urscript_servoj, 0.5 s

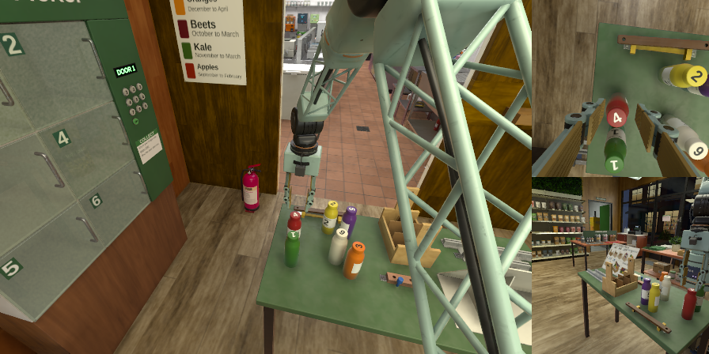R joints -21 40 100 0 40 22, 772 278 201, 1 0 -100, -1 -100 0, 57. Torso joints 147. Base. Camera 65 231 814, 79 20 -57, 24 -97 0
servoj([-0.3589, 0.6914, 1.7429, -0.0032, 0.6973, 0.3759])
rq_move(172)
set_torso([0.147])
set_base([0.000, 0.000, 0.0000])

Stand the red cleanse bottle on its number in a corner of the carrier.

servoj([-0.3749, 0.7055, 1.7991, -0.0006, 0.6360, 0.4093])
